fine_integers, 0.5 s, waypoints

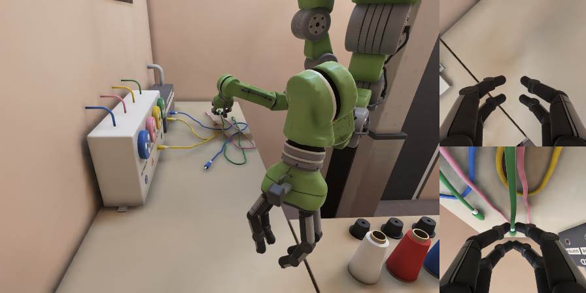R 406 -354 64, 7 -74 -67, 100 9 0, 3, tips 19 -9 146, 18 10 146, -18 5 147, -18 -5 147. L 381 543 137, 16 20 -97, 73 -68 -1, 24, tips 18 20 146, 18 -20 147, -18 -20 147, -18 20 146. Base. Camera 505 818 474, -8 -88 -47, -100 8 2
40605,-35384,6416,16389,17826,-7273,343,1851,-937,14626,1842,1006,14626,-1842,515,14681,-1842,-537,14659,38061,54335,13713,-27548,-12028,-3494,2379,1842,2012,14645,1842,-1967,14672,-1842,-1968,14673,-1842,1974,14649,0,0,0

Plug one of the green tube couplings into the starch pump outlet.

40950,-34937,8826,16127,17903,-7228,0,1851,86,14190,1842,-461,13911,-1842,-1121,13858,-1842,1092,13838,38072,54333,13714,-27548,-12026,-3493,2406,1842,2007,14678,1842,-1998,14681,-1842,-2000,14682,-1842,2029,14674,0,-11,2
